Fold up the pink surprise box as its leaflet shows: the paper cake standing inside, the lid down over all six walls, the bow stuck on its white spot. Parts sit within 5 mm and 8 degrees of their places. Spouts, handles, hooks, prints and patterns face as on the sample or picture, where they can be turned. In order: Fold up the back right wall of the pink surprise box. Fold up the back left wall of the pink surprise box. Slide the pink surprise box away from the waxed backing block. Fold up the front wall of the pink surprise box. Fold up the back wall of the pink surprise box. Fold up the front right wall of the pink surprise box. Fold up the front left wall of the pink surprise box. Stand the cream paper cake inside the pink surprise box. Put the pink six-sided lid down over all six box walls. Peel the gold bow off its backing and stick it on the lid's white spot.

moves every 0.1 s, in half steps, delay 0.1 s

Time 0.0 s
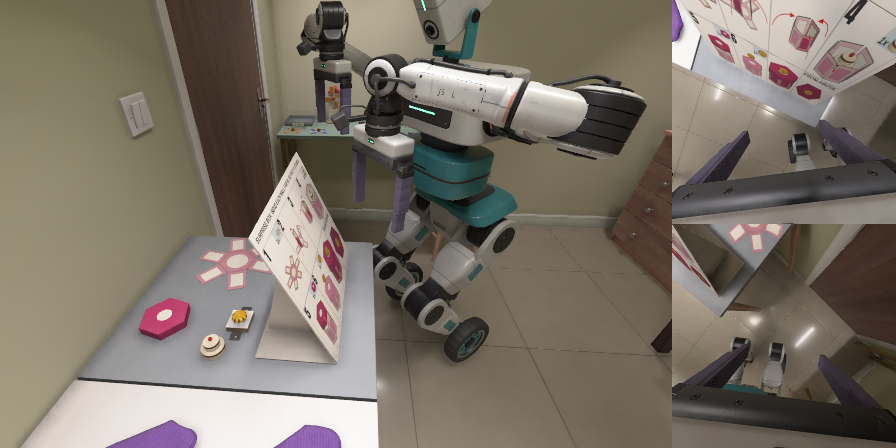C533 R497566479500600500451500587128e484511552 L521587392500600500451500587128e586530356

hold
B500500503
B502500511
B504500522
B505500533
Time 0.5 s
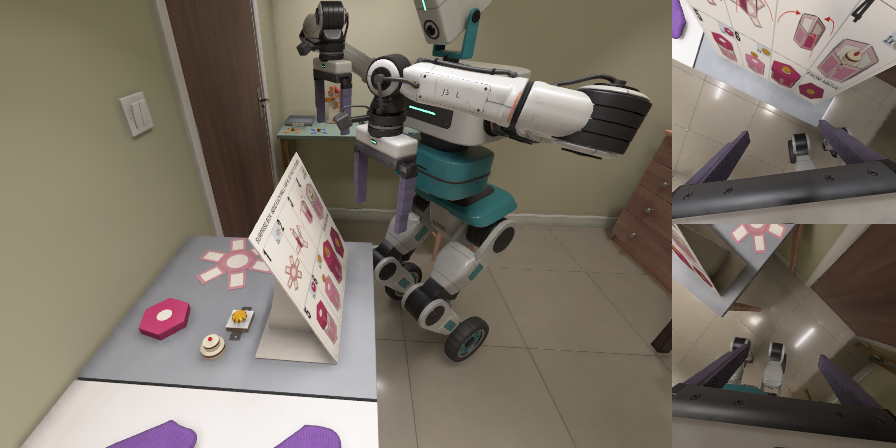C533 R497566476500600500449500586128e481511549 L523587389500600500449500586128e590530356

L501500498 B506500543
R501500498 B508500552
L501500498 B510501560
B511501566
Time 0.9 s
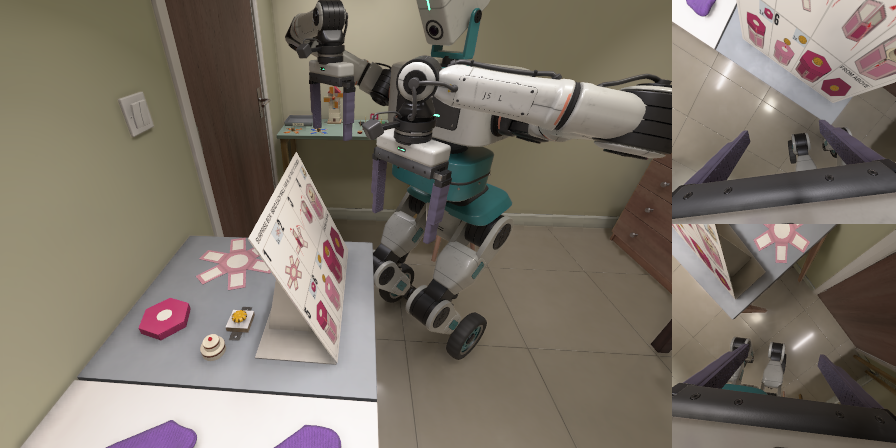C533 R497567460500600500436500577128e470511529 L536587378500600500436500577128e607530356

B511501572
L501500501 B511501576
B512501578
R502500499 B512501578
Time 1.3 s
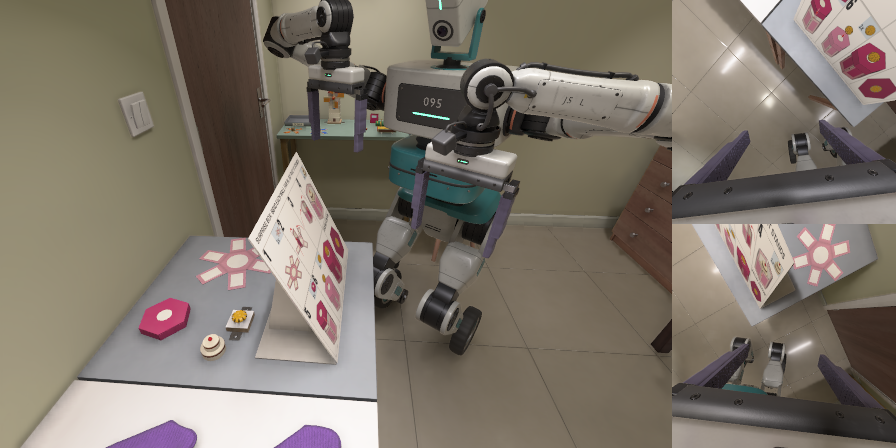C533 R501566436500600500420500560128e460511498 L559587366500600500420500560128e633530360

B512501577
B511501575
B511500571
B510500566
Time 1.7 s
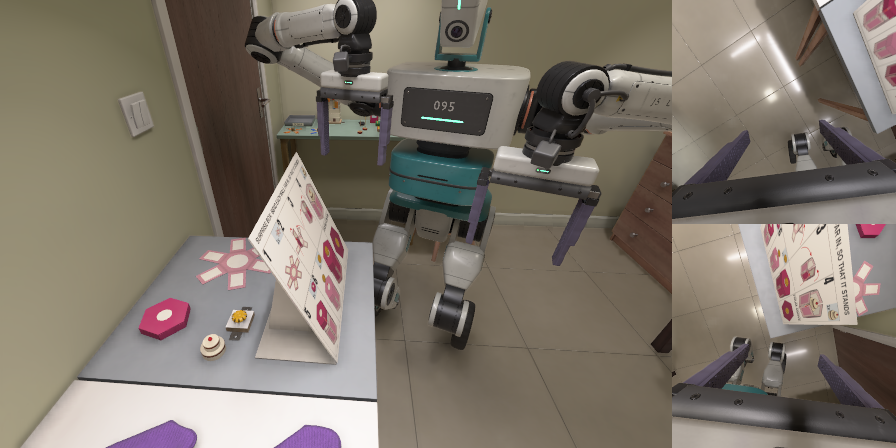C533 R511567414500600500409500541128e457511465 L583587359500600500409500541128e657530370

B509500559
B508501551
R498500501 B507501541
R498500501 B505500531
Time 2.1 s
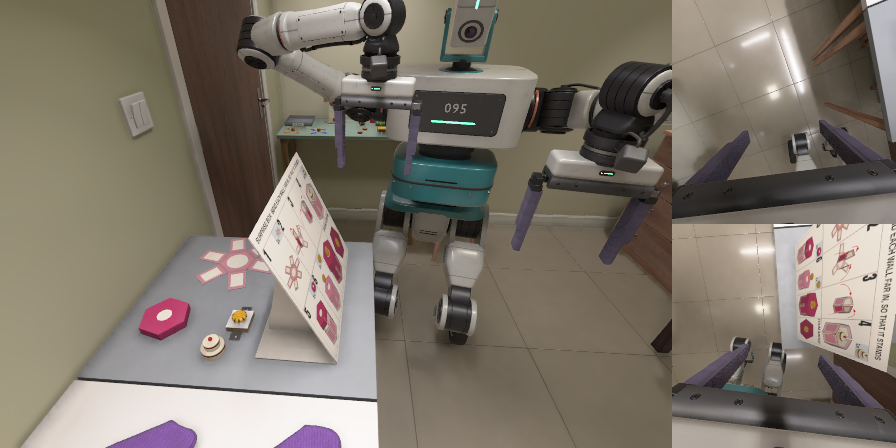C533 R521567401500600500403500526128e459511442 L600587358500600500403500525128e671530380

L498500499 B503500521
B501500510
R498500500 L498500500
hold
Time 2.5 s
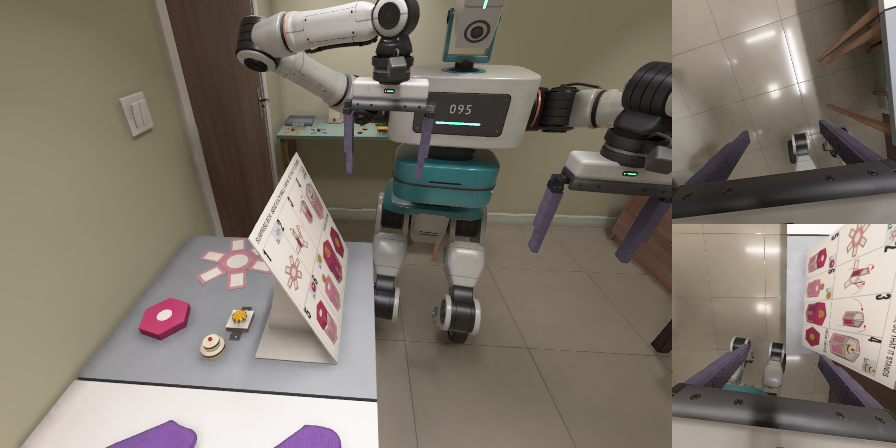C533 R523567398500600500402500522128e460511437 L604587358500600500402500522128e674530383

hold
hold
R484494491500508500500
R462486484500518500500
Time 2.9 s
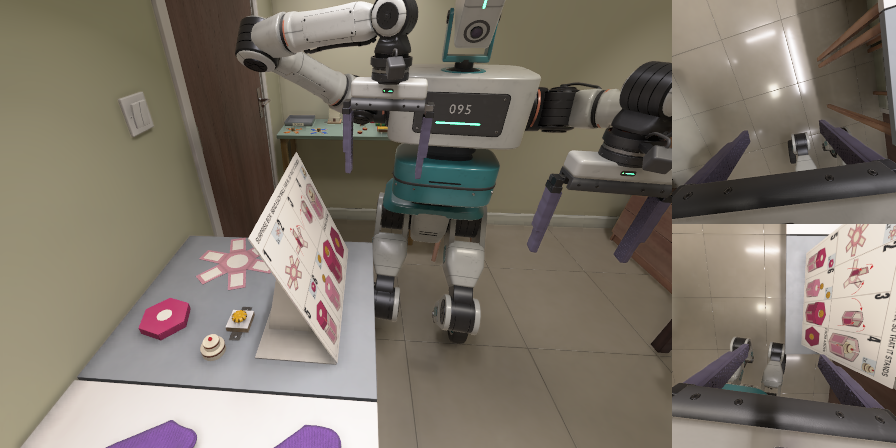C533 R522566397500600500403500524128e459511437 L604587358500600500402500522128e674530383

R441480474500528500500
R427474466500534500500
R420472462500538500500
R418472462500538500500e490500519
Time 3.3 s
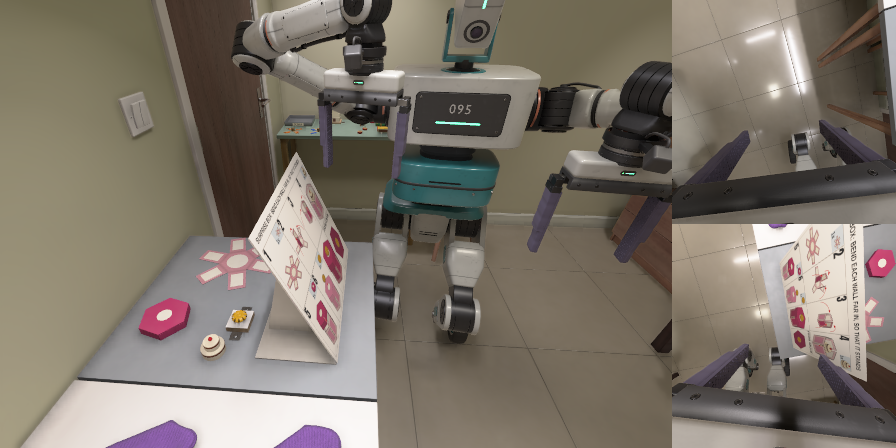C533 R507561391501600500412500547128e456514442 L604587358500600500402500522128e674530383

R418472462498538502500e495496515
R418472462498538502500e498496509
R420472462500536502500e504488507
R420472462500536502500e509480504
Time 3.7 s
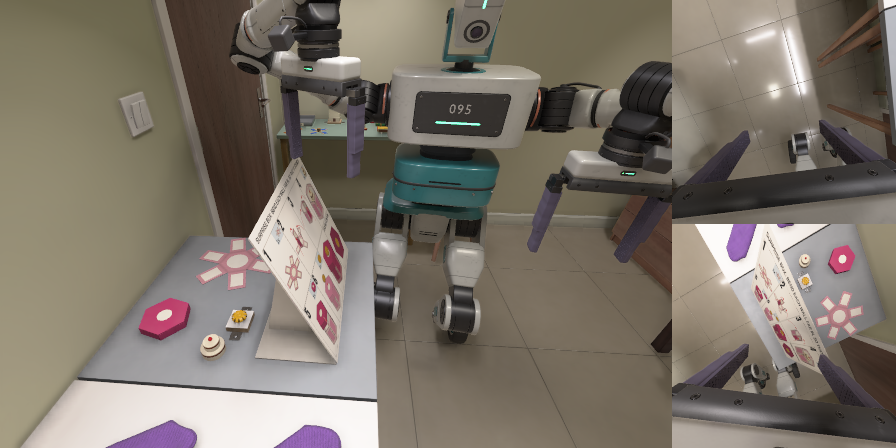C533 R489555382501600500428500570128e455512444 L604587358500600500402500522128e674530383

R420472462498538502500e515476501
R420472460498538502500e520474496
R420472462498538502500e519482486
R419476464498538502500e518492478
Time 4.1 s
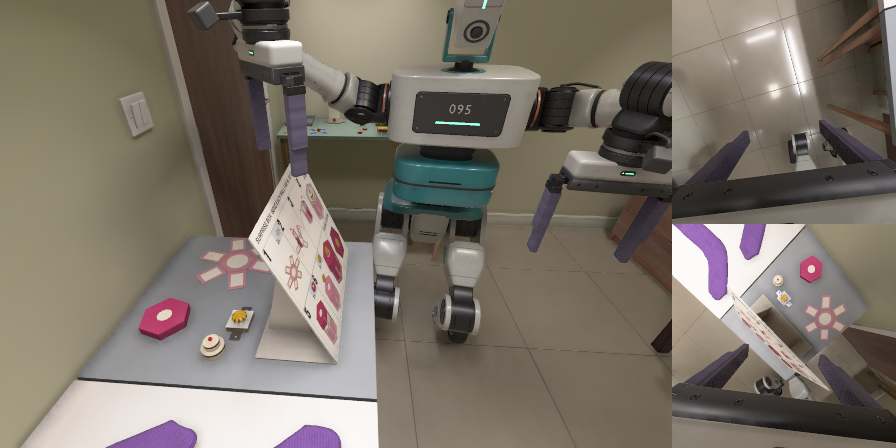C533 R472548374500600500452500587128e459508443 L604587358500600500402500522128e674530383

R414494469500538500500e514500477
R413510477498536500500
R423536494498536502500
R437558509500538502500
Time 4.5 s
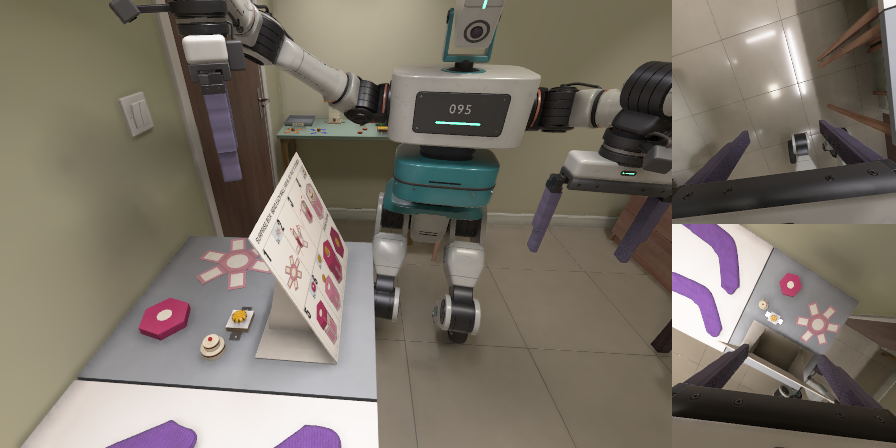C533 R454550370501600500478500598128e459510440 L604587358500600500402500522128e674530383

R451572520500538502500
R463580528498538502500
R470582531498538500500
R472582532500538500500
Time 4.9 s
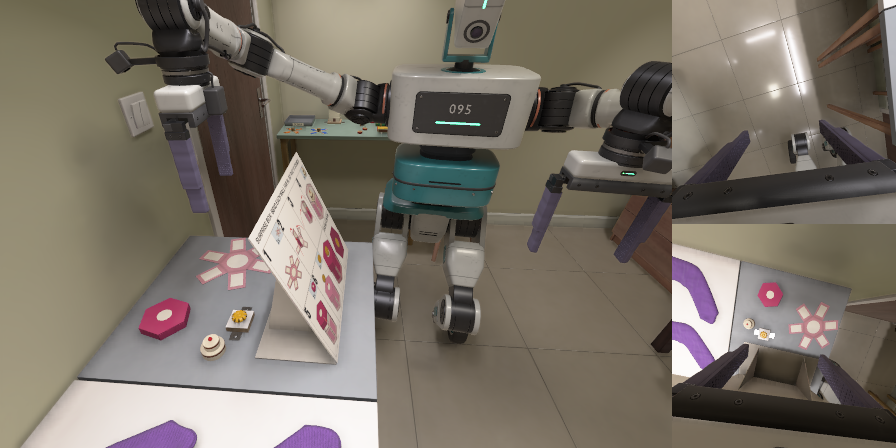C533 R444567375500600500507500600128e451518448 L604587358500600500402500522128e674530383

R472582532500536500500
R472582532500536500500
R472582534500538500500
R472582532500538500500
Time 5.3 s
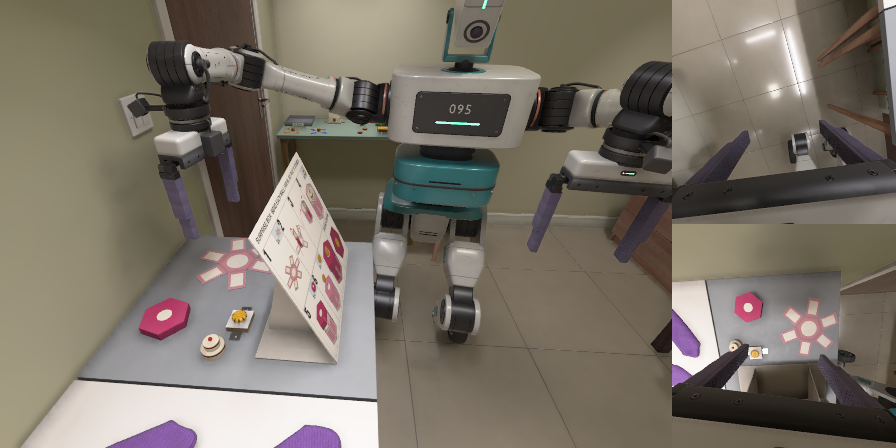C533 R438586382500600500535500594128e445527457 L604587358500600500402500522128e674530383

R472582532500538500500
R472584532500538500500
R471584535500538500500
R472578532500536500500
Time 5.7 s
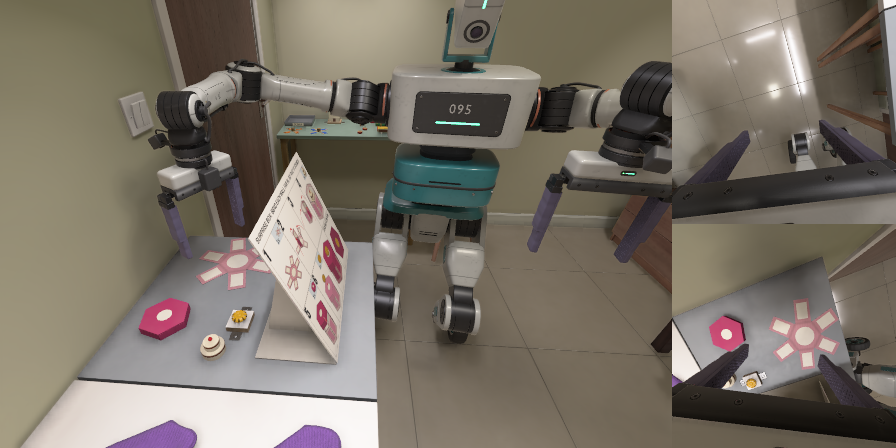C533 R432604390500600500561500579128e441535464 L604587358500600500402500522128e674530383

R477564525500528500500
R483546518500520500500
R492522510500512500500
hold
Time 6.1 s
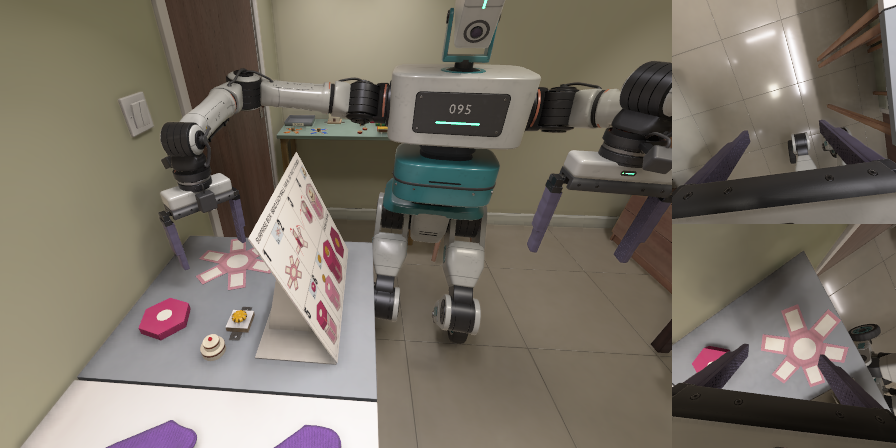C533 R428614394500600500573500568128e441539468 L604587358500600500402500522128e674530383

R500500500
hold
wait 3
R504500507500488500500
R505500513500476500500
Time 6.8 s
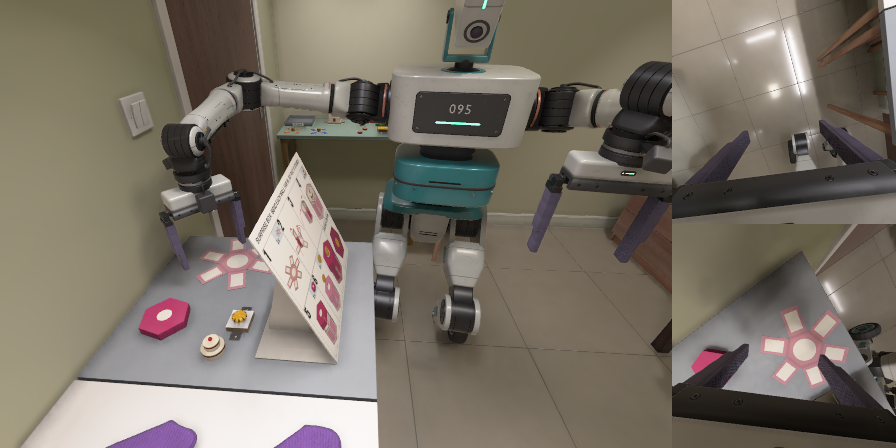C533 R428614394500600500573500569128e440539468 L604587358500600500402500522128e674530383

R506500519500468500500
R507500523500462500500
R507500523500460500500
R509500523500462500500
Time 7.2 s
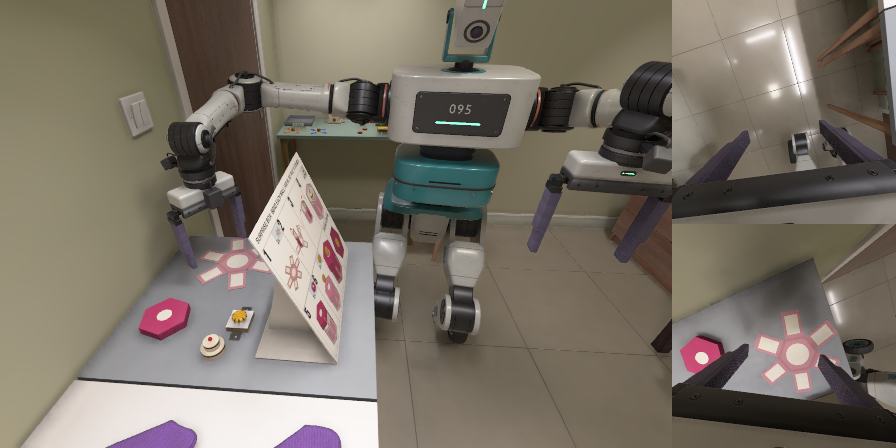C533 R430615399500600500552500585128e440542474 L604587358500600500402500522128e674530383

R509500523500462500500
R507500523500462500500
R507500523500462498500
R507502525500462498500
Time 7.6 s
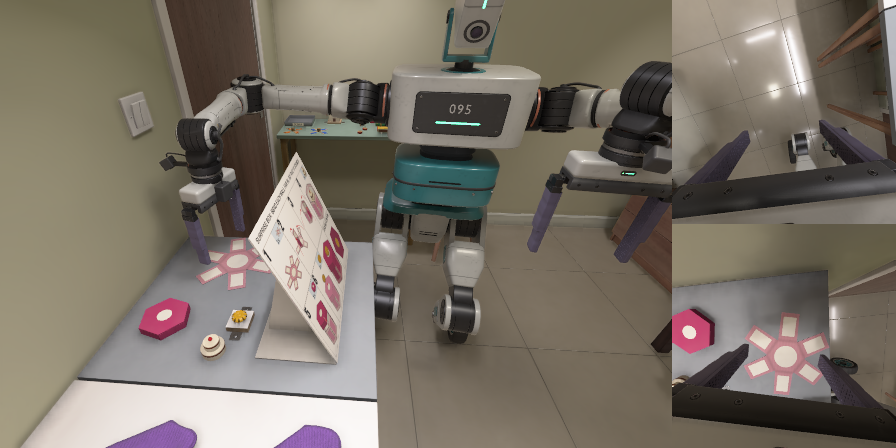C533 R432614404500600499525501597128e440545479 L604587358500600500402500522128e674530383

R507502525500462500500
R509500523500462500500
R509500523502462500500
R507502523502464500500
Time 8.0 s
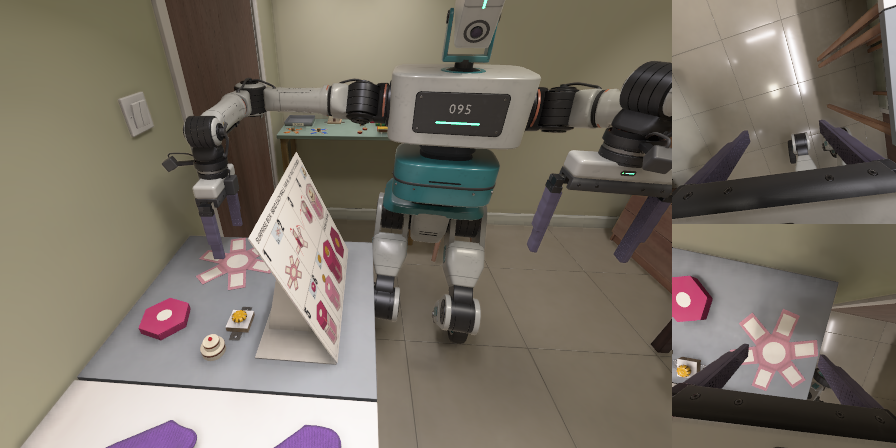C533 R433615409500600499496501600128e441548485 L604587358500600500402500522128e674530383

R506502519500472500500
R505500513500480500500
R501500506500488500500
R500500502
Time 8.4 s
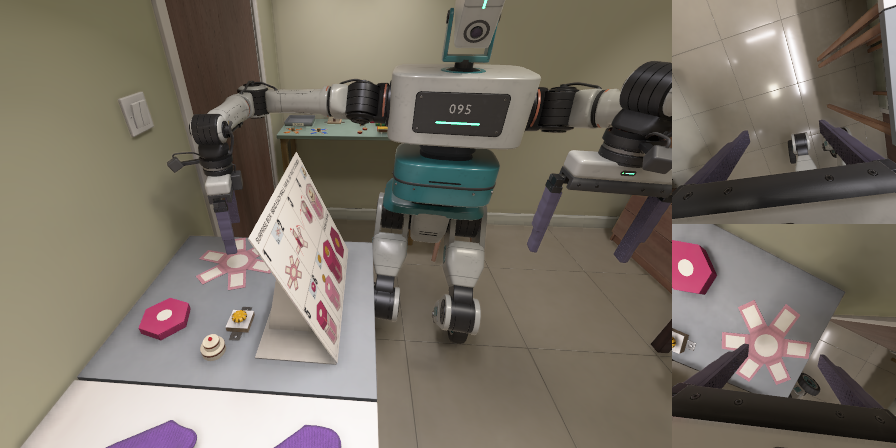C533 R434615412500600499477501597128e441549488 L604587358500600500402500522128e674530383

hold
hold
hold
R500522498502502500497
R500544498
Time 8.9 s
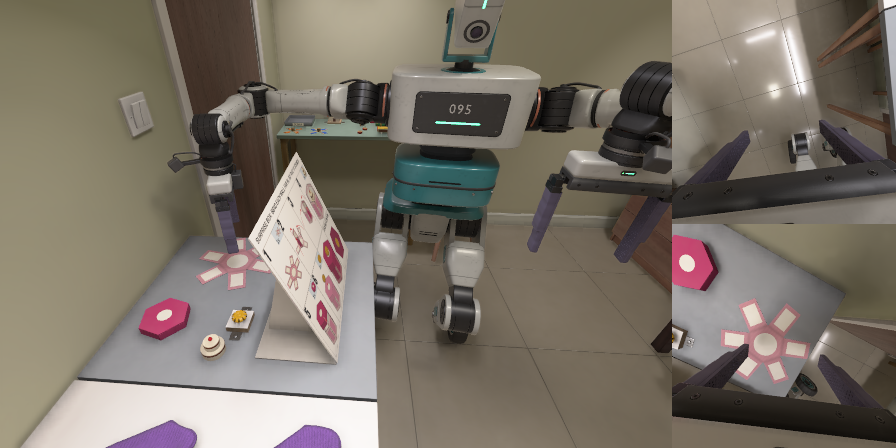C533 R434615412500600499476501597128e441549487 L604587358500600500402500522128e674530383

R500550498
R500544498500500502500
R500534498
R502522500500500500497
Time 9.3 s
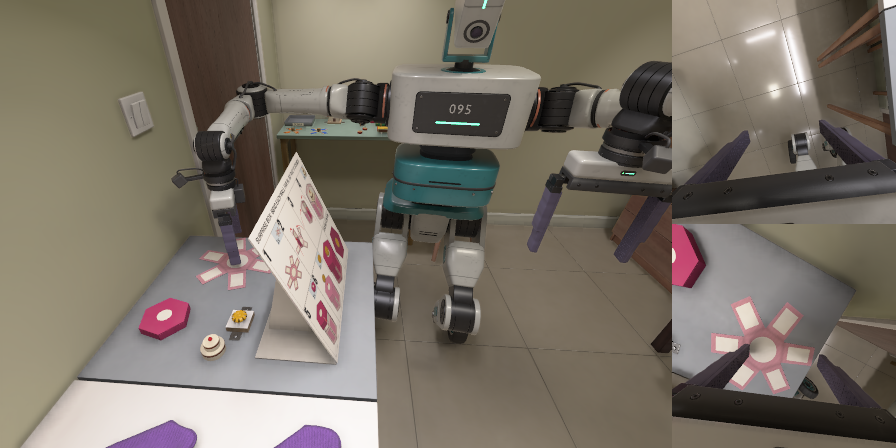C533 R434625412500600501477499597125e441549486 L604587358500600500402500522128e674530383

R502520500
R500524502500500500497
R501524504
R499524504504500499497
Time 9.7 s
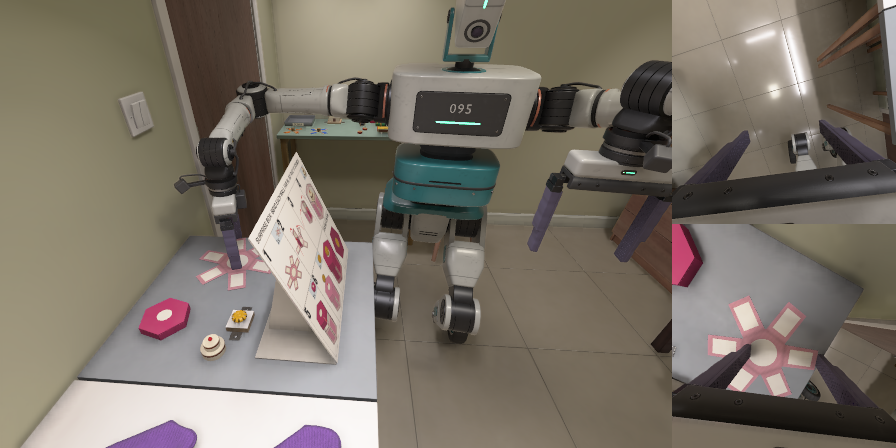C533 R434627411499600499477501597120e441549486 L604587358500600500402500522128e674530383

hold
hold
hold
hold
R500518502511500502500
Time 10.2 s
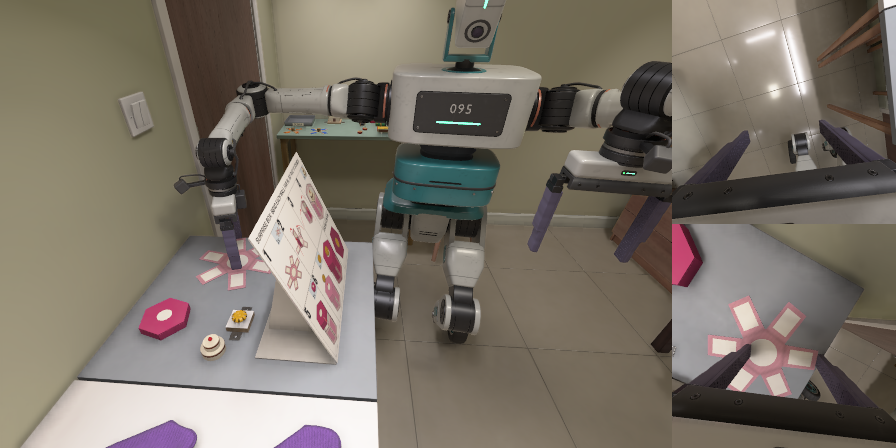C533 R434627411500600499477501597120e441549486 L604587358500600500402500522128e674530383

R500514500519500504500
R502510500526500505500
R500506502528500506497
R500508502528500506500
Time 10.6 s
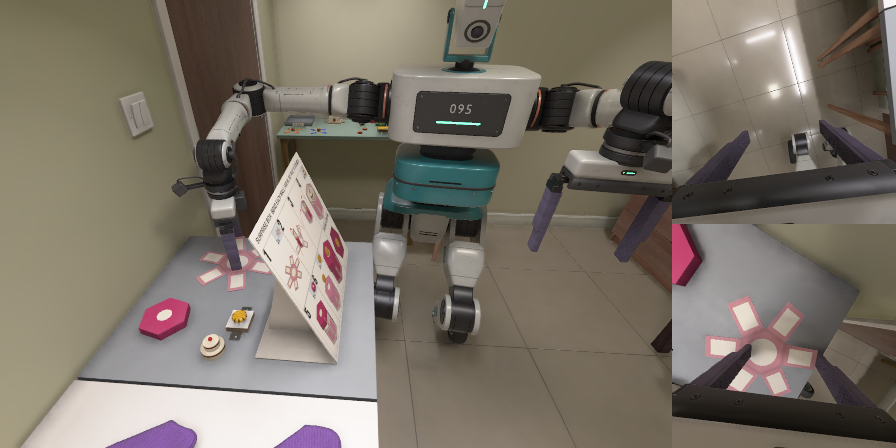C533 R435625410497599510477489597116e440545477 L604587358500600500402500522128e674530383

R501508504526500505497
R501510504521500504500
R501510504521500504497
R501510504521500504500
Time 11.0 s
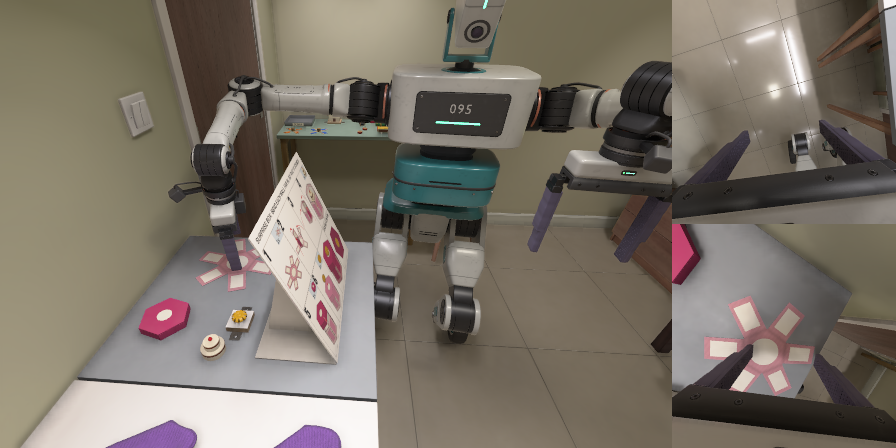C533 R435624409495598521477478595109e440542468 L604587358500600500402500522128e674530383

R501510506519500504497
R501512504519500504500
R499510506519500504500
R499512506519500504500
